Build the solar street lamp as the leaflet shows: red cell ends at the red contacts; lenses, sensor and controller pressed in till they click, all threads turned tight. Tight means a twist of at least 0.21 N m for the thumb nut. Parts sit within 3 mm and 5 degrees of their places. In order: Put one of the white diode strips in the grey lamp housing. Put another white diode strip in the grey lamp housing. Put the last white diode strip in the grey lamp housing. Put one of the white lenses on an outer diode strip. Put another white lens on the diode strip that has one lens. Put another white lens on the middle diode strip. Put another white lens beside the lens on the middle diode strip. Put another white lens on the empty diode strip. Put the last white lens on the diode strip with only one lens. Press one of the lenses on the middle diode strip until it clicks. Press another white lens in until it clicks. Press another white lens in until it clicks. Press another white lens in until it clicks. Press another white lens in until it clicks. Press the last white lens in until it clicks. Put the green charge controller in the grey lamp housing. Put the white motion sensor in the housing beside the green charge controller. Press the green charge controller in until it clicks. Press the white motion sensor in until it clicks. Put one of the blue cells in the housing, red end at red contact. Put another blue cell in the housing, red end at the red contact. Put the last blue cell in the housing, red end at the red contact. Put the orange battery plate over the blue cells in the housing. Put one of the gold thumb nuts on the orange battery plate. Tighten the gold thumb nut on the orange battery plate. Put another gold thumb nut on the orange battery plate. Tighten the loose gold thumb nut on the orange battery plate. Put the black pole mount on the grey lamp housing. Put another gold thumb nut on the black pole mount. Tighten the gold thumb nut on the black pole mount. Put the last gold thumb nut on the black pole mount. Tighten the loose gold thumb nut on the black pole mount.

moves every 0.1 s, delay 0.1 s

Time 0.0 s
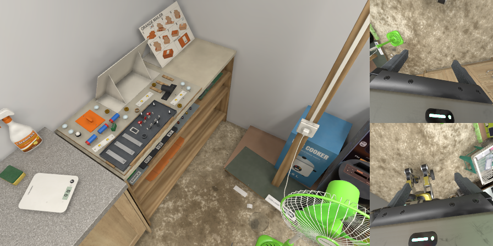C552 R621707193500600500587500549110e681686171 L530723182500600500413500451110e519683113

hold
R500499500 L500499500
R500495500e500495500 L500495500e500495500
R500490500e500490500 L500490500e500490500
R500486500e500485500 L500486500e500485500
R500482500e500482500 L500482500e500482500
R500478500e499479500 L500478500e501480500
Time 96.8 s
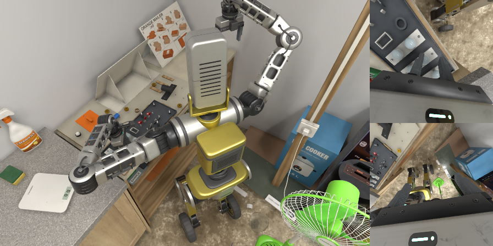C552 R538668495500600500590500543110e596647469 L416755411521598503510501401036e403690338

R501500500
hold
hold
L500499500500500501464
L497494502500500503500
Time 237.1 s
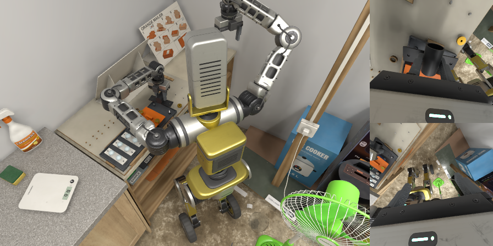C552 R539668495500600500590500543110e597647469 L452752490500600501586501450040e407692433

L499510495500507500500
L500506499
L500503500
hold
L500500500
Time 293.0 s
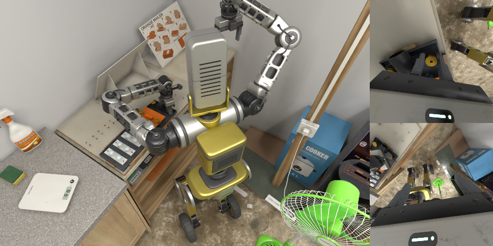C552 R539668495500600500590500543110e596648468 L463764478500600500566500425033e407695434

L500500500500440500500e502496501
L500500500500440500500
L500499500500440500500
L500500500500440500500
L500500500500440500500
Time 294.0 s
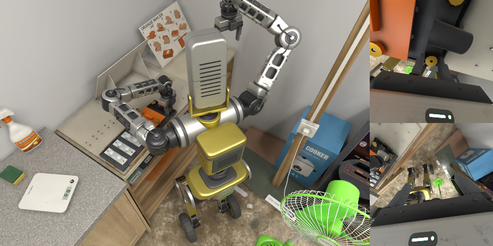C552 R539668495500600500590500543110e596648468 L463764478500600500528500596033e407693435

L500500500500444500500
L500500500500465500500
L500500500500487500500
hold
hold
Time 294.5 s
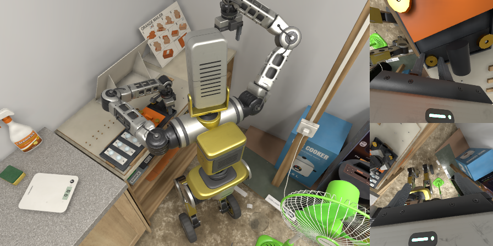C552 R539668495500600500590500543110e596648468 L463764478500600500464500593033e408693435

L500500500500525500467
L500500500500550500500e500500500
L500500500500560500500
L500500500500560500500
L500500500500560500500
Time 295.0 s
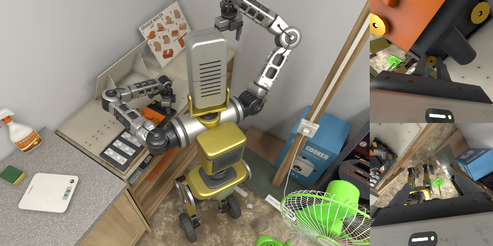C552 R539668495500600500590500543110e596648468 L463764478500600500533500595025e407693435

L500500500500560500500
L500500500500561500500e500500500
L500500500500561500500
L500500500500560500500
L500500500500560500500
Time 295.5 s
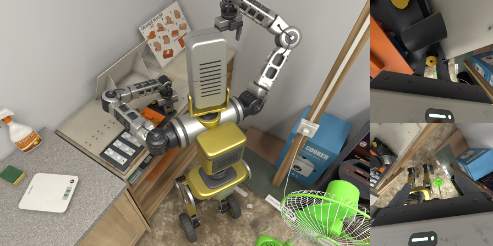C552 R539668495500600500590500543110e596648468 L463764478500600500599500511025e407695434

L500500500500560500500
L500500500500560500500e500499500
L500500500500561500500
L500500500500561500500
L500500500500560500500
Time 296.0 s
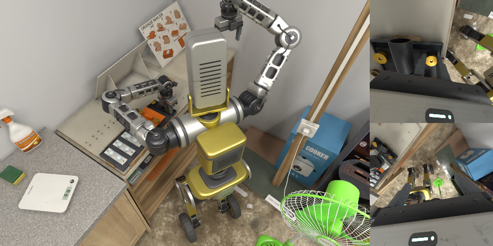C552 R539668495500600500590500543110e597647468 L463764478500600500544500410025e407695434

L500500500500560500500
L500500500500560500500
L500500500500560500500e500499500
L500499500500561500500
L500499500500561500500
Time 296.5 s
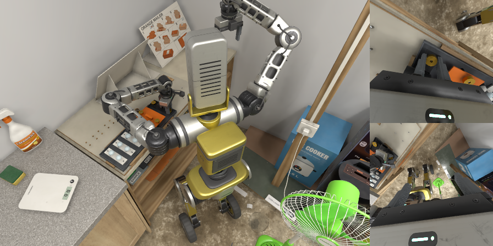C552 R539668495500600500590500543110e597647469 L463764478500600500447500415025e407696434

L500499500500560500500
L500499500500560500500
L500499500500560500500e500500500
L500499500500560500500
L500499500500561500500
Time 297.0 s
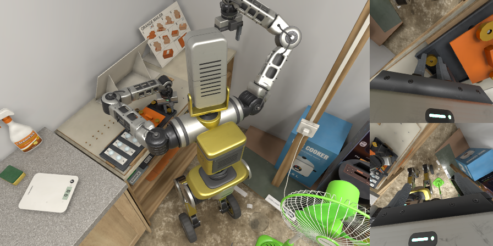C552 R539668495500600500590500543110e597647469 L463764478500600500402500522025e407697434

L500499500500557500500
L500499500500535500500
L500499500500513500500
hold
hold
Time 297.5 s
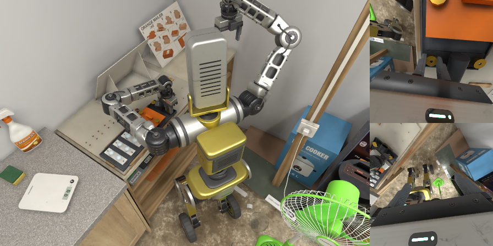C552 R539668495500600500590500543110e597647469 L463764478500600500428500569025e407698434

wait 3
L500498500
hold
hold
L500498500500475500510e502495501
L500498500500450500508
L500499500500440500500
L500500499500440500500
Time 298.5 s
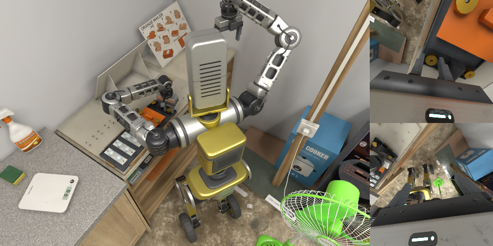C552 R539668495500600500590500543110e596648468 L463764478500600500402500518033e407697434

L500501499500440500500
L500501500500440499500e499497499
L500500500500440499500
L500500500500439500500
L500500500500439500500
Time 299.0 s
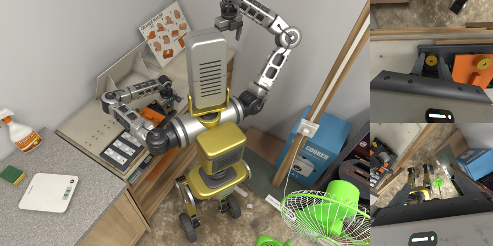C552 R539668495500600500590500543110e597647468 L463764478500600500451500413033e407696434

L500500500500440500500
L500500500500440500500e500498500
L500500500500440500500
L500500500500440500500
L500500500500440500500e502496501
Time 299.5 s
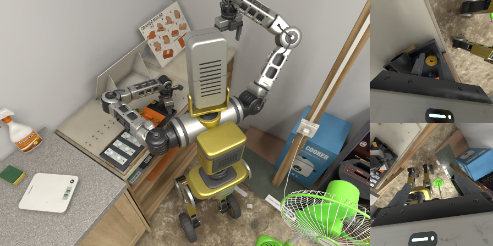C552 R539668495500600500590500543110e597647469 L463764478500600500547500412033e407696434

L500500500500440500500
L500500500500440500500
L500500500500439500500
L500500500500439500500
L500500500500440500500
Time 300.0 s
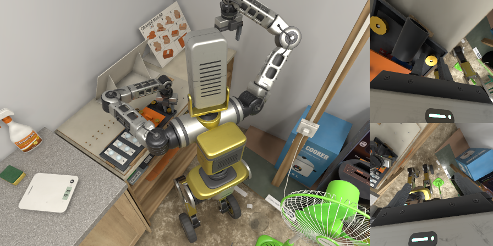C552 R539668495500600500590500543110e596648468 L463764478500600500599500516033e407695435

L500500500500440500500e502495501
L500500500500440500500
L500500500500440500500
L500500500500440500500
L500500500500440500500
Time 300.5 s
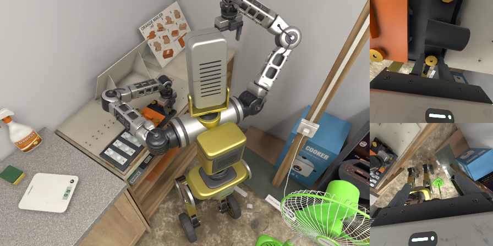C552 R539668495500600500590500543110e596648468 L463764478500600500539500592033e407693435

L500500500500440500500
L500500500500443500500e501494500
L500499500500464500500
hold
hold
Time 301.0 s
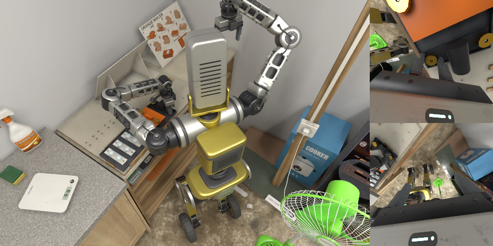C552 R539668495500600500590500543110e596647468 L463764478500600500465500594033e408691435

L500501500500500500500
hold
hold
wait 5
L500501500500525500467
L500501500500550500500
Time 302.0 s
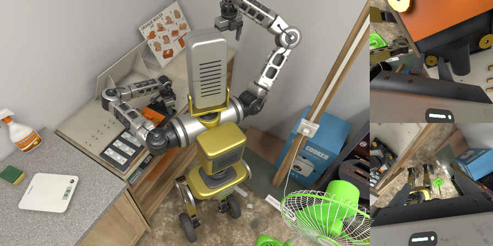C552 R539668495500600500590500543110e596647468 L463764478500600500469500595032e408692435

L499500500500559500500
L499500500500560500500
L499500500500560501500
L500500500500560501500e501500501
L500500500500560500500
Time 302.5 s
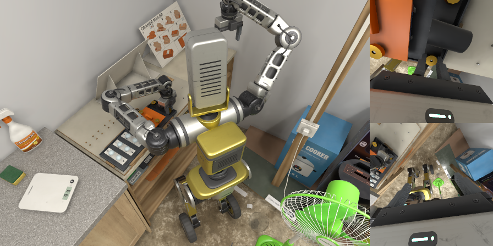C552 R539668495500600500590500543110e597648468 L463764478500600500578500563025e407694435

L500500500500561500500
L500500501500561500500
L500500501500560500500e500499500
L500500501500560500500
L500500501500560500500
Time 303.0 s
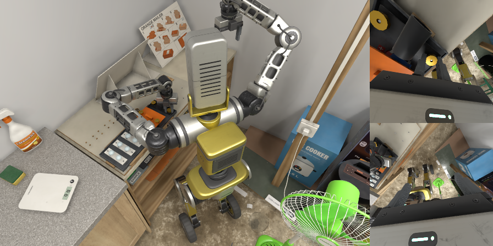C552 R539668495500600500590500543110e596648468 L463764478500600500595500468025e407694435

L500500501500560500500
L501500500500561500500
L501500500500561500500
L501500500500560500500e500499500
L501500500500560500500
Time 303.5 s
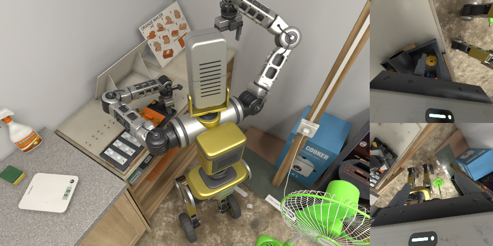C552 R539668495500600500590500543110e596648468 L463764478500600500512500401025e407696435

L501500500500561500500
L501500500500561500500
L501500500500560500500
L501500499500560500500e500499500
L501500499500561500500
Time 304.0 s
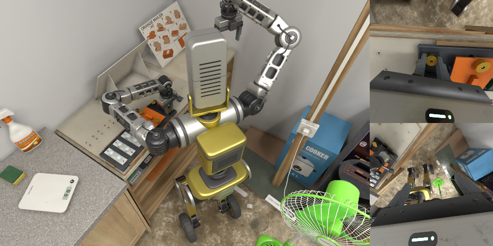C552 R539668495500600500590500543110e596647468 L463764478500600500416500446025e407696434

L500500499499561500500
L500500499499560500500
L500499499500560500500
L500499499500556500500
L500499499500536500500
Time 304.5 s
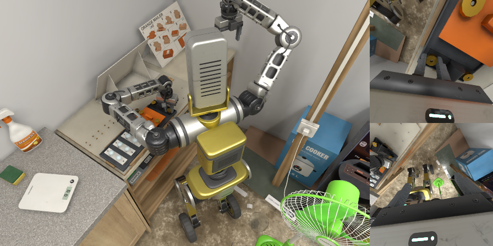C552 R539668495500600500590500543110e597647469 L463764478500600500415500552025e406698434

hold
hold
hold
L500499499500475500510e502496501
L500499499500450500508
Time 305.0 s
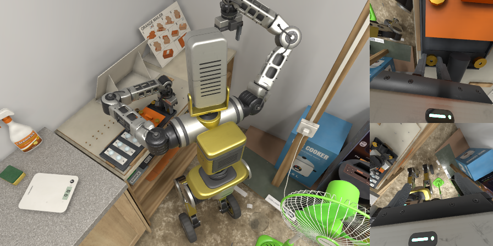C552 R539668495500600500590500543110e596648468 L463764478500600500419500559035e407697434

L500500500500440500500
L499500501500439500500
L500500500500440500500
L500500500500440500500e500496500
L500500500500440500500
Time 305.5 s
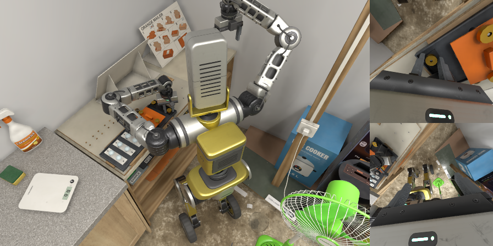C552 R539668495500600500590500543110e596648468 L463764478500600500412500453033e407696434

L500500500500440500500
L500501500500439500500
L500500500500439500500
L500500500500440499500e501495500
L500500500500440499500
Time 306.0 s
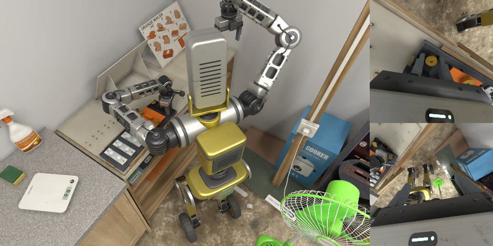C552 R539668495500600500590500543110e597648468 L463764478500600500493500400033e407696434

L500500500500440500500
L500499500500440500500
L500499500500440500500
L500500500500440500500
L500500500500440501500
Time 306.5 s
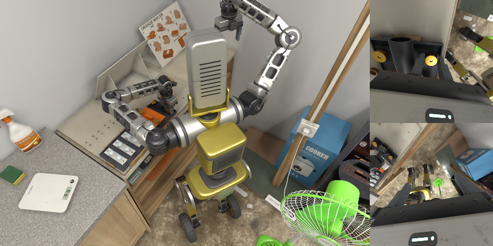C552 R539668495500600500590500543110e596648468 L463764478500600500592500460033e407695434

L500500500500439500500
L500500501500439500500e502495501
L500500500500440500500
L500500500500440500500
L499500499500440500500
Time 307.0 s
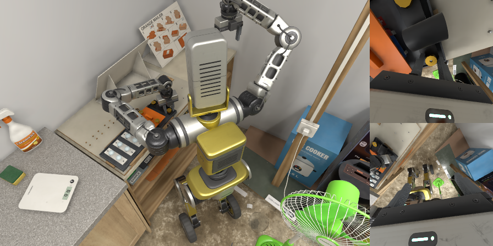C552 R539668495500600500590500543110e596648468 L463764478500600500582500557033e407693435

L499500500500440500500
L500500500500440500500
L500500500500439500500e502495501
L500500500500444500500
L501500500500465500500
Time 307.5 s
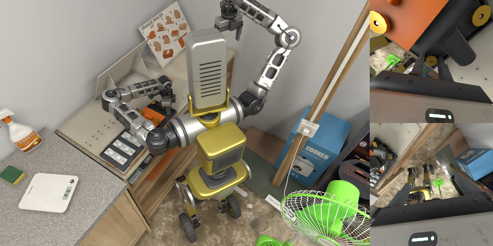C552 R539668495500600500590500543110e596648468 L463764478500600500476499597033e408692435

L500501500500487500500
L500500500
L500500500
L500500500499504500467
L500500500499523500500
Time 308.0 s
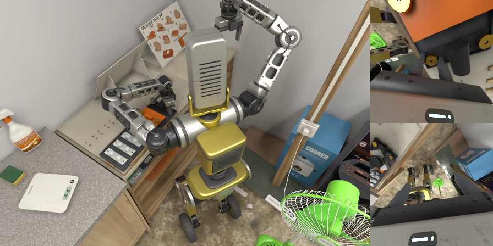C552 R539668495500600500590500543110e596648468 L463764478500600500465500594030e408692435

L500500500500544500500
L500500500500553500500
L500500500500555500500
L500500500500555500500e500500500
L500500500500555500500
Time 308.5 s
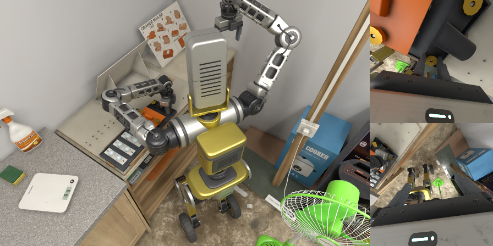C552 R539668495500600500590500543110e596648468 L463764478500600500546500589027e407693435

L500500500500556500500
L500500500500556500500
L500500500500555500500
L500500500500555500500
L500500500500555500500e500500500
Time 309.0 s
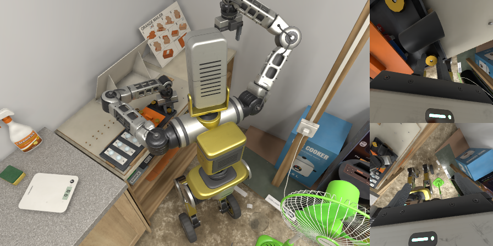C552 R539668495500600500590500543110e597647468 L463764478500600500600500506027e407695434

L500500500500555500500
L500500500500556500500
L500500500500556500500
L500500500500555500500
L500500500500555500500e500498500
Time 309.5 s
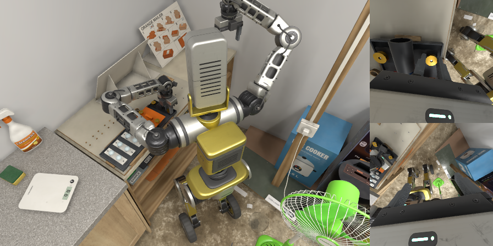C552 R539668495500600500590500543110e597647469 L463764478500600500556500417027e407696434

L500500500500555500500
L500500500500555500500
L500500500500556500500
L500499500500556500500
L500499500500555500500
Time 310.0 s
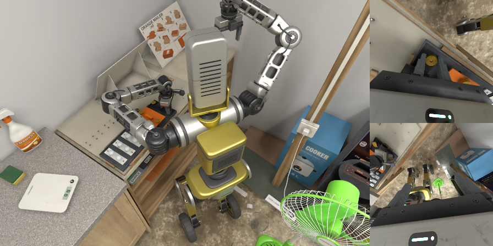C552 R539668495500600500590500543110e597647469 L463764478500600500458500409027e407696434

L500500500500552500500
L500500500500533500500
hold
hold
hold
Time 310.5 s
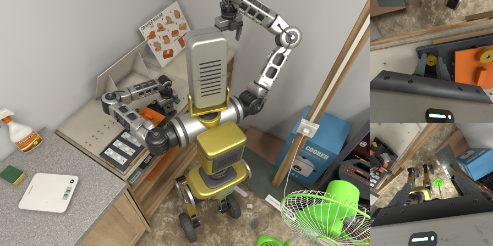C552 R539668495500600500590500543110e597647469 L463764478500600500415500448025e407697434

L500500500500526500500e502497501
L500500500500547500500
L500500500501536500500
L500500500501515500500
L500500499500505500500
